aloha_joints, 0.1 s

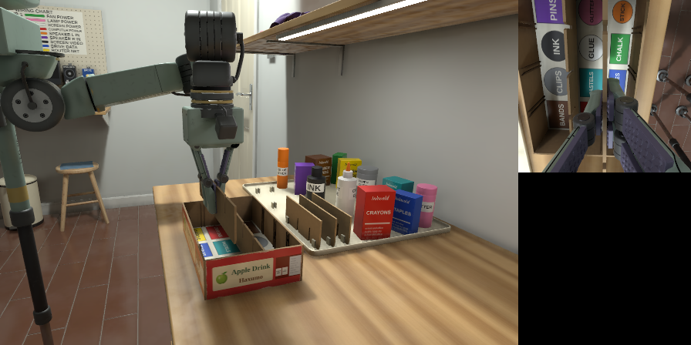R joints -11 101 81 107 77 95 -14, 564 -328 899, 0 0 -100, -99 -11 0, 2. Torso joints 613. Base. Camera 495 -831 1082, 26 93 -26, 96 -27 2
[-0.188, 1.763, 1.417, 1.872, 1.341, 1.657, -0.246, 0.02, 0.613, 0.000, 0.000, 0.000]

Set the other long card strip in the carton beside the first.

[-0.182, 1.751, 1.425, 1.873, 1.351, 1.649, -0.213, 0.00, 0.613, 0.000, 0.000, 0.000]
